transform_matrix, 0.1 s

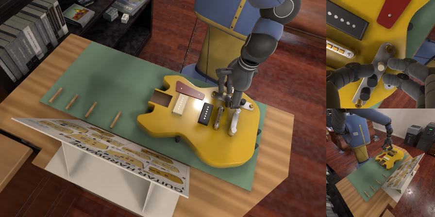R 610 212 67, -3 -6 -100, -79 -61 6, 18, tips 0 -23 158, 15 21 160, -15 14 157. Base. Camera 1154 244 716, -47 -24 -85, -56 82 8
matrix: 0.611 -0.792 -0.027 0.610 -0.791 -0.608 -0.059 0.212 0.030 0.058 -0.998 0.067; gripper: 0.018; thumb: 0.000 -0.023 0.158; index: 0.015 0.021 0.160; middle: -0.015 0.014 0.157
base: 0.000 0.000 0.000

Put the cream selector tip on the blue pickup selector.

matrix: 0.610 -0.792 -0.027 0.610 -0.792 -0.608 -0.059 0.211 0.030 0.058 -0.998 0.076; gripper: 0.036; thumb: 0.000 -0.030 0.160; index: 0.015 0.029 0.160; middle: -0.015 0.027 0.159
